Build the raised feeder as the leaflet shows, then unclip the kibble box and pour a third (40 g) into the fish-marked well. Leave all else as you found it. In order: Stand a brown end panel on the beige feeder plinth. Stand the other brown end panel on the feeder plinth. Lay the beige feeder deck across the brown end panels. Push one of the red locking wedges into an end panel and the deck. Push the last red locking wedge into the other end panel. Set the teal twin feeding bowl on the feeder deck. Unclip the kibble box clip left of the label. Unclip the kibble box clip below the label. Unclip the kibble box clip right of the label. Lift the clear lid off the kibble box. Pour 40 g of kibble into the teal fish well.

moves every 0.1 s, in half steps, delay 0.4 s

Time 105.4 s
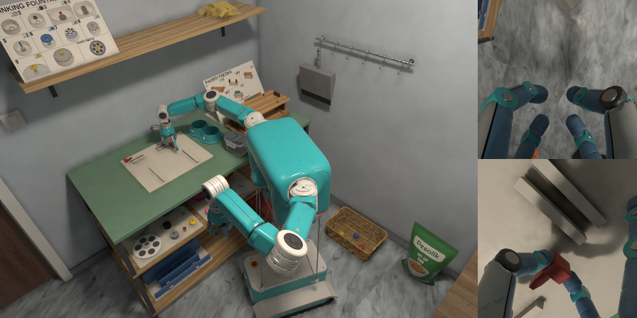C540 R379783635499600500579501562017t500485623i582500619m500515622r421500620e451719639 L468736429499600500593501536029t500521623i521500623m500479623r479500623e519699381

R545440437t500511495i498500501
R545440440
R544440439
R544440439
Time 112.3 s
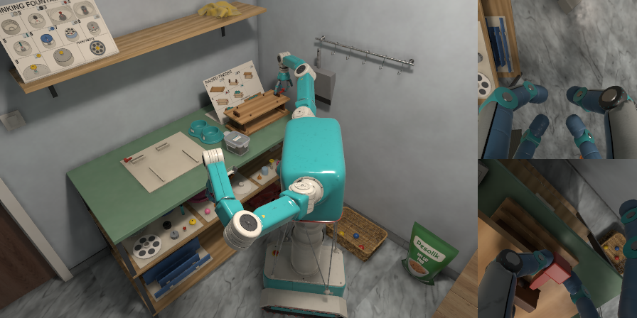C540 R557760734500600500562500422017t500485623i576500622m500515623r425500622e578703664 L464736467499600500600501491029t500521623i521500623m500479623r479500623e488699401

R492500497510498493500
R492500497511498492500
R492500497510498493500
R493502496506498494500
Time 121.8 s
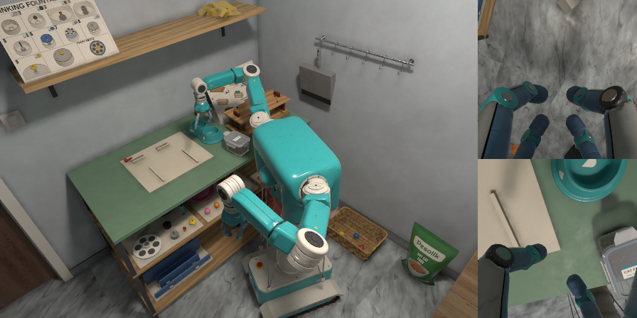C540 R432744625497600504593504463032t500477623i596500608m500523623r404500608e498694653 L480735426499600499591501541029t500521623i521500623m500479623r479500623e532699379

B557514530
B553515525
B544515517
R504496504 L501498501 B533516507
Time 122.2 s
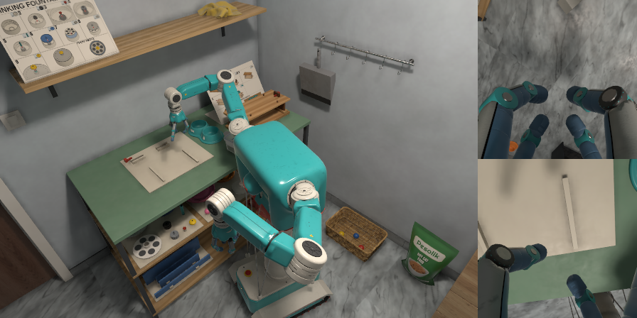C540 R400744603497600503597504475032t500477623i596500608m500523623r404500608e463694638 L471736411499600500586501551029t500521623i521500623m500479623r479500623e530699371

B520517496
R506496506 L506494506 B507518485
R508496503 L507494504
R506496503
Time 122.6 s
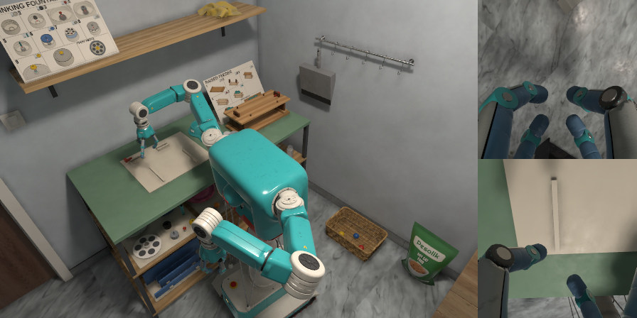C540 R366744573497600503599503489032t500477623i596500608m500523623r404500608e424694618 L464736393500600500578500563029t500521623i521500623m500479623r479500623e528699362

hold
hold
hold
hold
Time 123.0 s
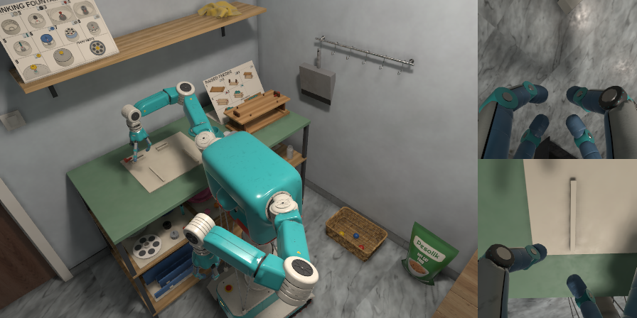C540 R362744571497600503599504488032t500477623i596500608m500523623r404500608e420694615 L459736390499600500578501562029t500521623i521500623m500479623r479500623e522699359

L501498501
hold
hold
R486510514499506501500 B500500500
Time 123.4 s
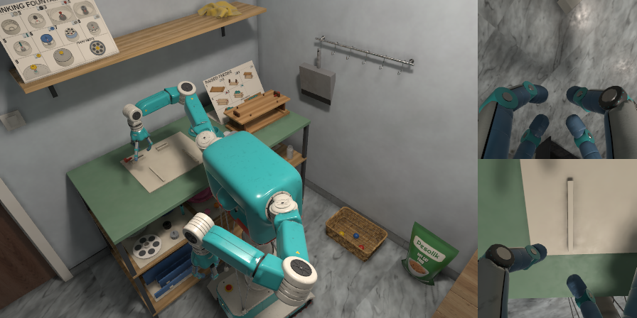C540 R362744572497600503599504488032t500477623i596500608m500523623r404500608e420694616 L459736390499600500578501562029t500521623i521500623m500479623r479500623e522699359

R467524529497514500500
R447538543497522500500
R437544555496526501500
R431548558496528501500
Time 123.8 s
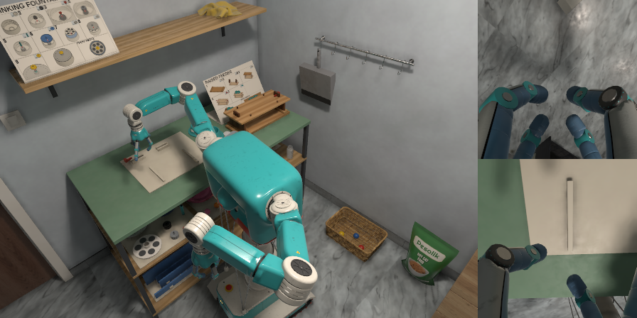C540 R362744572497600503599504488032t500477623i596500608m500523623r404500608e420694616 L459736390499600500578501562029t500521623i521500623m500479623r479500623e522699359

R430552557496528501500
R430552557496528501500
R430550557496528501500
R430548557496528501500
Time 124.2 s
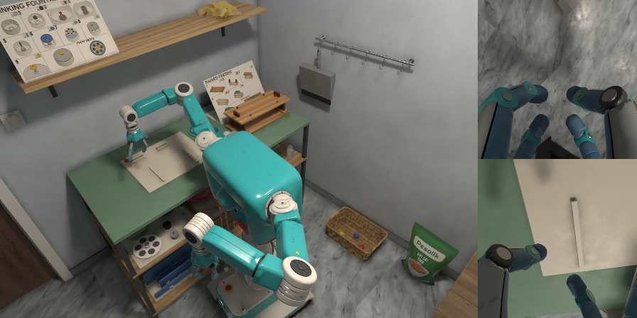C540 R352751580497600501596503473032t500477623i596500608m500523623r404500608e417695614 L458736390499600500579501562029t500521623i521500623m500479623r479500623e521699359

R430550557497528500500
R431550558497528500500
R433548557496526501500
R444536546499522501500
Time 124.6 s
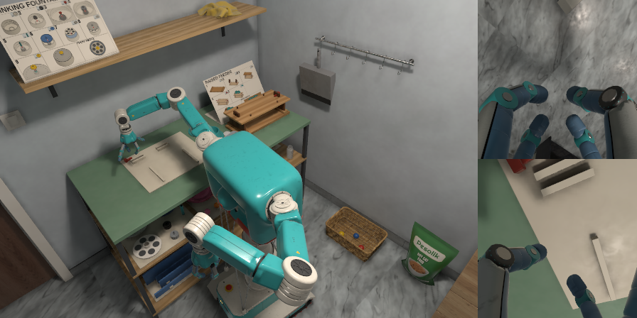C540 R336763593497600498588502453032t500477623i596500608m500523623r404500608e408700611 L459736390499600500579501562029t500521623i521500623m500479623r479500623e522699359

R463524530499516501500
R481510515 L503498500
hold
hold
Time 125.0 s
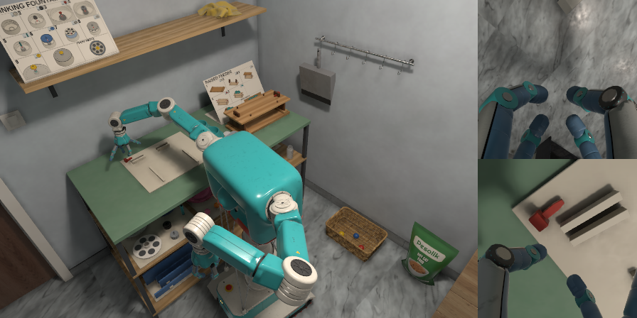C540 R321775605496600496577500436032t500477623i596500608m500523623r404500608e395711604 L458736390499600500579501562029t500521623i521500623m500479623r479500623e522699359

hold
R500508500503502500500t500501500
R501518499504504499500
R501528499507504499500t500504498i499500501m500495498r501500501
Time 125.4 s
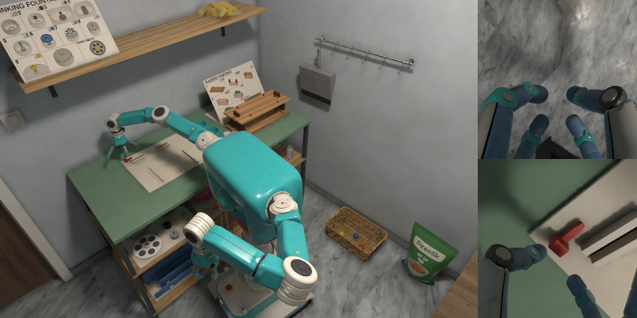C540 R316778610496600495572500431032t500477623i596500608m500523623r404500608e389716600 L459736390499600500579501562029t500521623i521500623m500479623r479500623e522699359

R503534500507504499500t500501500i500500501m500498500r499500500
R503532500506504500500t500504499i499500501m500495499r501500501
R501524501503502500500t500507497i497500503m500491496r504500503
R501516501t500499501i500500499m500501501r500500501
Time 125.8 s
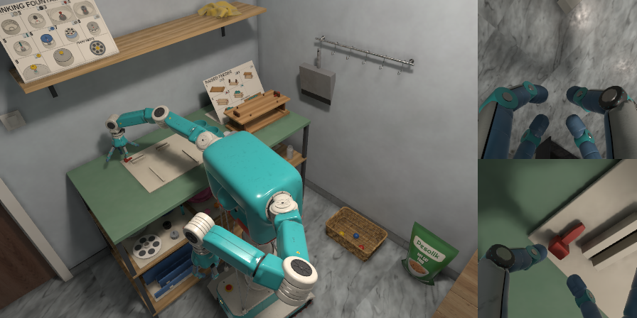C540 R316780609496600497571501430031t500478623i596500608m500523623r404500608e389717600 L459736390499600500579501562029t500521623i521500623m500479623r479500623e522699359

R500510500
Rt500495502m500506503
Rt500498501i503500497m500503501
Rm500501500r499500499
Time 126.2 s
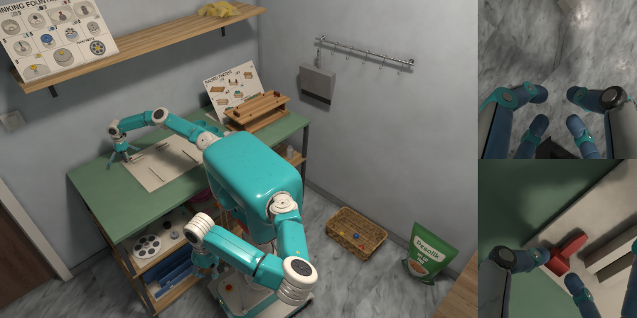C540 R316787609497600501569503428021t500483622i595500610m500517621r405500609e388719599 L459736390499600500578501562029t500521623i521500623m500479623r479500623e522699359

hold
R501498501t500505500i503500497m500495500
Rt500506500
Rt500506500m500495500
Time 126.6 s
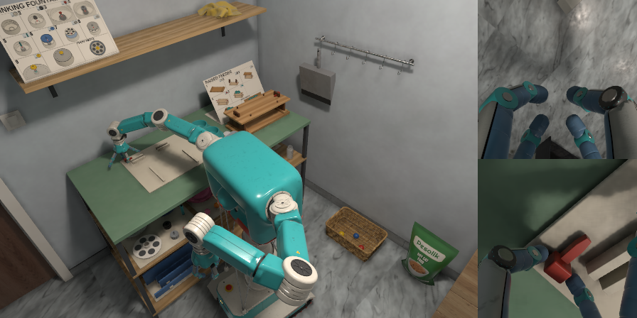C540 R316789609497600501569503428029t500479623i593500611m500521623r405500609e388720599 L459736390499600500578501562029t500521623i521500623m500479623r479500623e522699359

Rt500506500m500494500
Rt500502499m500498499
Rt500506497i503500498m500491496r502500502
Rt500510494i500500499m500485492r504500503
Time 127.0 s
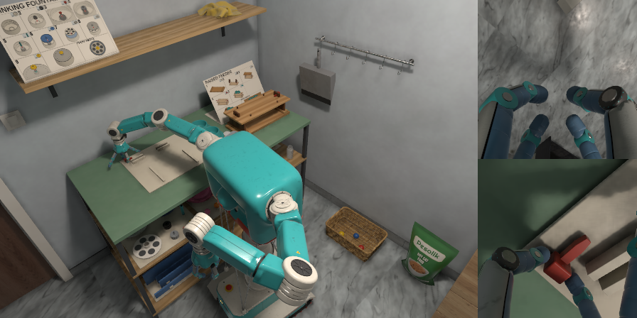C540 R316789609497600501569503428023t500482624i593500612m500518623r404500608e388720599 L459736390499600500578501562029t500521623i521500623m500479623r479500623e522699359

Rt500512493i497500502m500483490r505500504
Ri495500504m500483491r505500504
Ri495500504m500483491r505500504
Ri494500504r505500504
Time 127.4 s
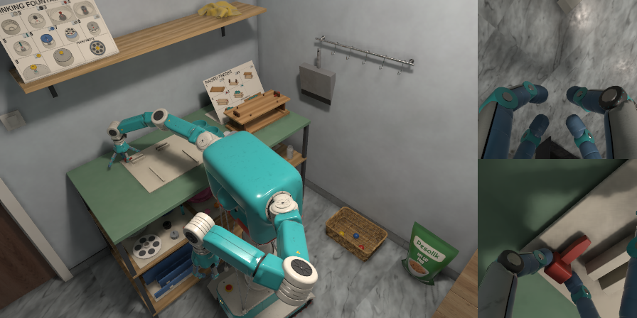C540 R316789609497600501569503428019t500485624i593500612m500517624r404500608e388720599 L459736390499600500578501562029t500521623i521500623m500479623r479500623e522699359

Ri494500504r506500504
Ri494500504r506500504
R501494501i494500503r506500503
R501482501i495500503r506500503
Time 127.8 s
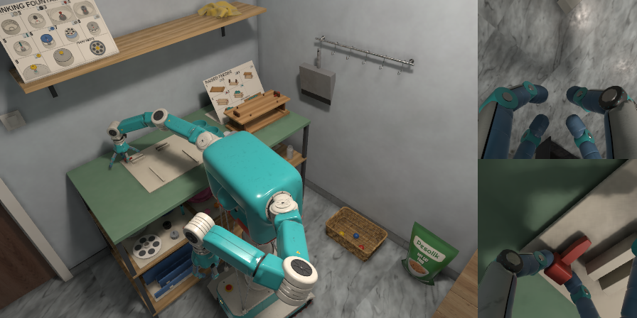C540 R316789609497600501569503428017t500486623i589500614m500516623r410500613e388720599 L459736390499600500578501562029t500521623i521500623m500479623r479500623e522699359

R501466499i496500502r506500503
R504444496i496500502
R510428487i497500501r504500502
R525430465
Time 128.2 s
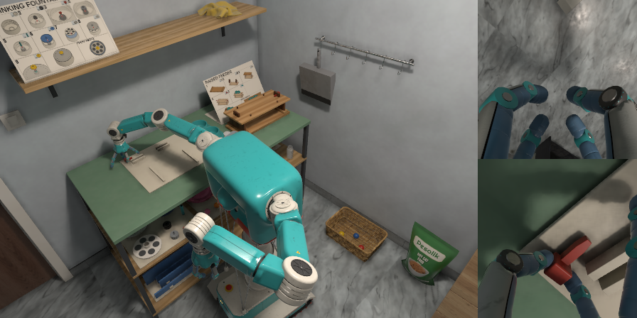C540 R316789609497600501569503428017t500486623i582500619m500516623r416500618e388720599 L459736390499600500578501562029t500521623i521500623m500479623r479500623e522699359

R539440443i498500501r503500502
R548446432
R551448429
R549448427
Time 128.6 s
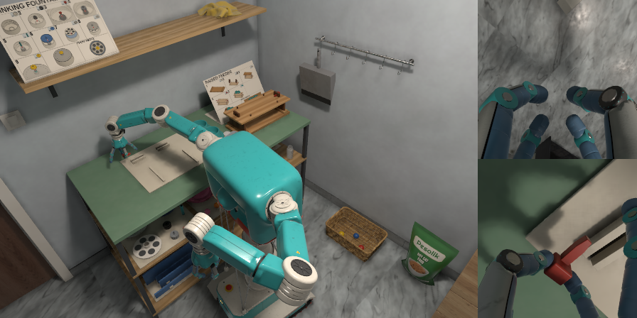C540 R317778608497600501569503428017t500486623i577500621m500516623r422500620e390715601 L459736390499600500578501562029t500521623i521500623m500479623r479500623e522699359

R548450429
R548450429
R551450429
R551450429
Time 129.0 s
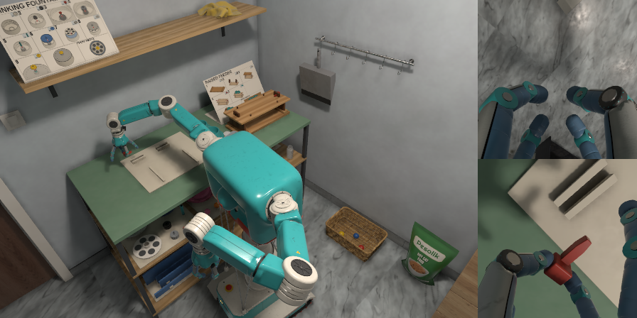C540 R326766594496600502569504428017t500486623i576500622m500516623r424500622e399705607 L459736390499600500578501562029t500521623i521500623m500479623r479500623e522699359

R548450429
R548450429
R548452432
R538462447
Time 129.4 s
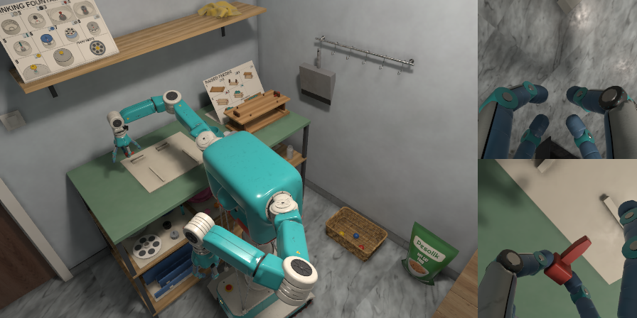C540 R337756578496600502569504428017t500486623i575500622m500516623r425500622e404701609 L459736390500600500578501562029t500521623i521500623m500479623r479500623e522699359

R526472464
R513486482
R506494494
hold
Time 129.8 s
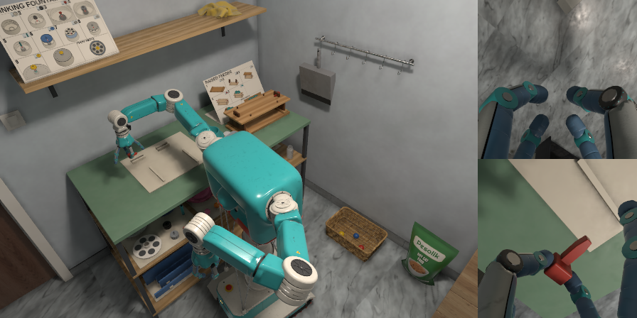C540 R347746562496600501569503428017t500486623i575500622m500516623r425500622e404700608 L459736390499600500578501562029t500521623i521500623m500479623r479500623e522699359

hold
hold
B494500493
B484500482
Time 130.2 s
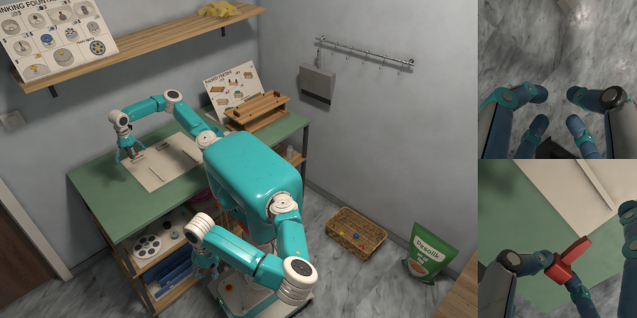C540 R350742557497600501569503428017t500486623i575500622m500516623r425500622e402700607 L459736390499600500578501562029t500521623i521500623m500479623r479500623e522699359

L506494506 B473500468
R507494507 L506494506 B463500455
B454500442
L499498501 B447500432
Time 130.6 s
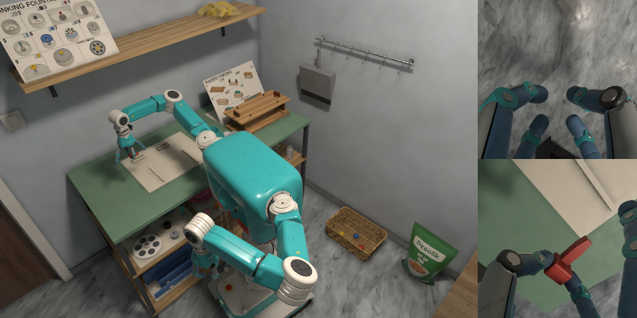C540 R351743558497600501569503428017t500486623i575500622m500516623r425500622e404700609 L458736391500600500579500562029t500521623i521500623m500479623r479500623e522699359

R503498503 B442499423
R503498503501502501500 B438499414
B436499405
R503496500500500500500 L501498501 B437498401
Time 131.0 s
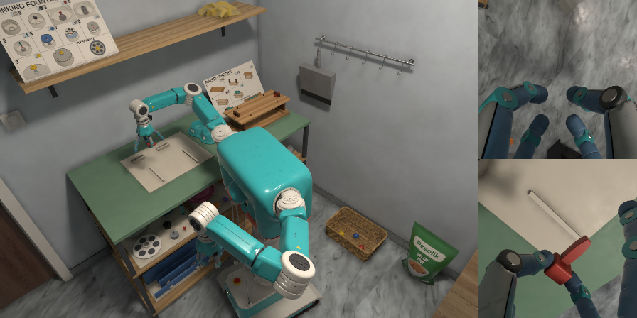C540 R373742581497600501561503421017t500486623i575500622m500516623r425500622e431700625 L461736403499600500585501553029t500521623i521500623m500479623r479500623e521699364

B441497402
R500498500 B447497406
B454496413
B463495422
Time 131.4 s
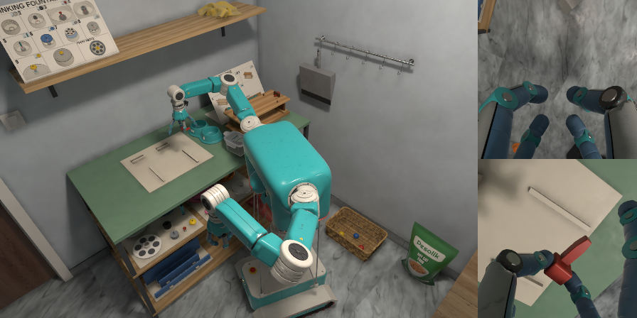C540 R414742613497600503545504411017t500486623i575500622m500516623r425500622e478700645 L469736421499600500593501537029t500521623i521500623m500479623r479500623e521699373

R497498497 B473495434
R494500497 B483494447
L499498499
R496498499 L500498497
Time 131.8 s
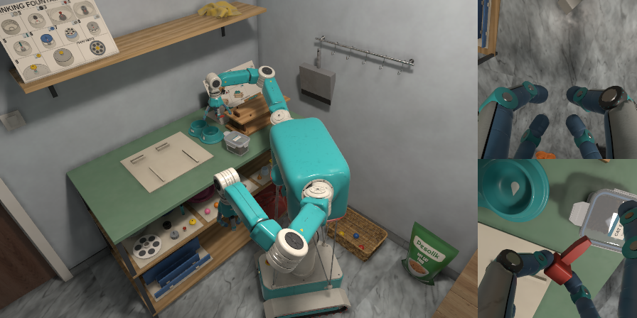C540 R458742637498600503528503404017t500486623i575500622m500516623r425500622e527700658 L477736439499600500598501519029t500521623i521500623m500479623r479500623e518699382

hold
R499496496 L501498496
hold
hold
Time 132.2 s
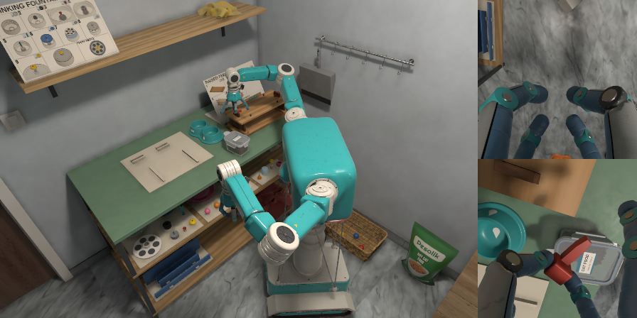C540 R479742648498600503518503402017t500486623i575500622m500516623r425500622e550700661 L477736449499600500600501509029t500521623i521500623m500479623r479500623e512699388

hold
hold
hold
R488508517500484500500 B500500500
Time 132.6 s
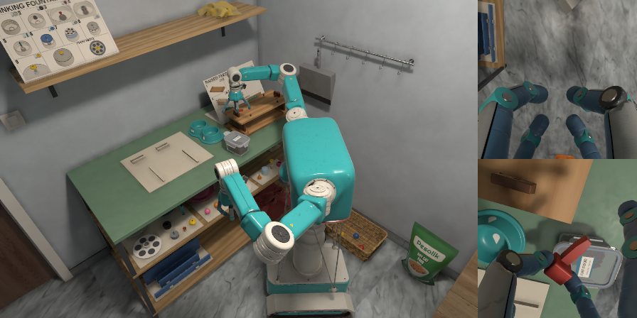C540 R480742649498600503516503401017t500486623i575500622m500516623r425500622e551700661 L476736450499600500600501507029t500521623i521500623m500479623r479500623e510699389

R471520533500464500500
R457532550500446500500
R451540561500438500500
R461550549500450500500
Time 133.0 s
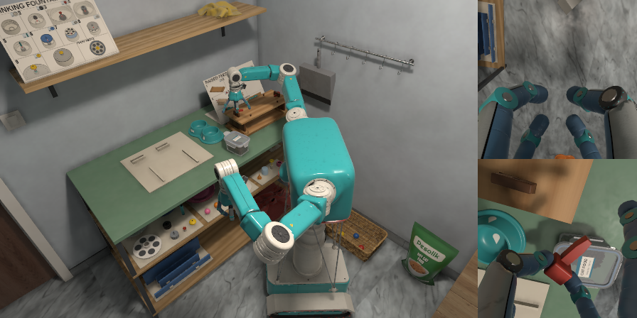C540 R480742649498600503516503401017t500486623i575500622m500516623r425500622e551700661 L476736450499600500600501507029t500521623i521500623m500479623r479500623e510699389

R475554529501468501500t500511495m500482490
R490544513
R499528504501496501500
hold
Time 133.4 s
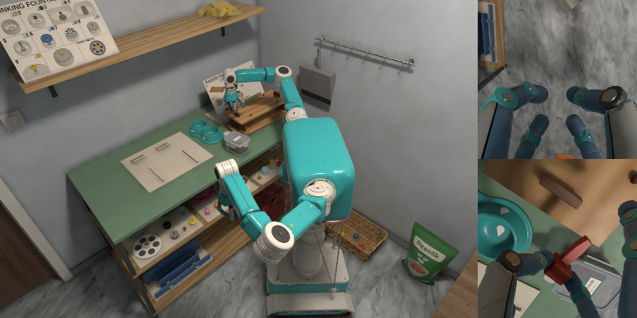C540 R472749659498600502550503414017t500486623i575500622m500516623r425500622e545704662 L476736450499600500600501507029t500521623i521500623m500479623r479500623e511699389

R503500500
hold
R501498499
hold
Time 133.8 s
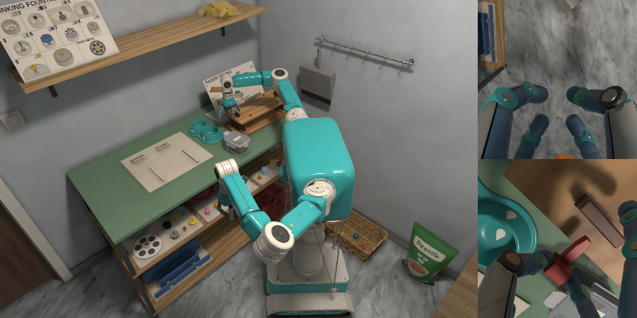C540 R468759663497600502562503422017t500485623i575500622m500515623r425500622e542707662 L476736450499600500600501507029t500521623i521500623m500479623r479500623e510699389

hold
hold
R501496499
hold
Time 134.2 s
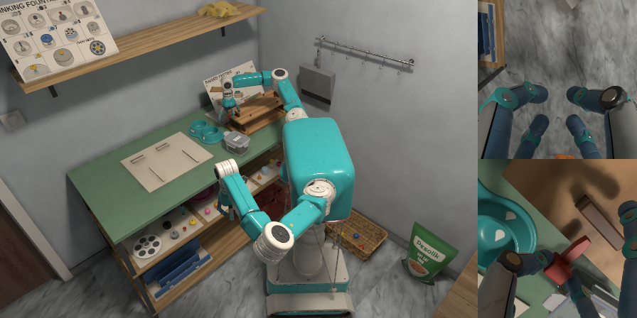C540 R468760663497600502562503422017t500485623i575500622m500515623r425500622e542707662 L476736450499600500600501507029t500521623i521500623m500479623r479500623e510699389

hold
R501498499
hold
Rt500512494m500483491
